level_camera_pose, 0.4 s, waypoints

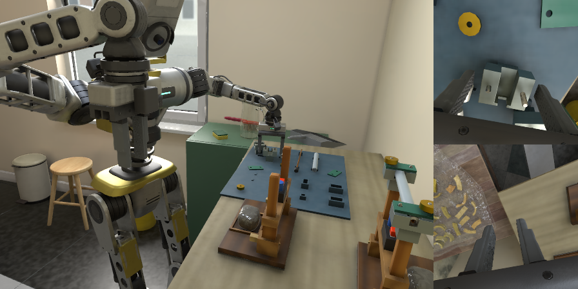R -133 190 463, 0 100 0, 44 0 90, 29. L 241 476 1241, 0 100 0, -98 0 19, 81. Base. Camera 532, 1 34 94, 100 -2 0
R467548366500600500544500590029 L560619560500600500402500519081 B500500500

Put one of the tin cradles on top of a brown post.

L560620560499600500402499519081
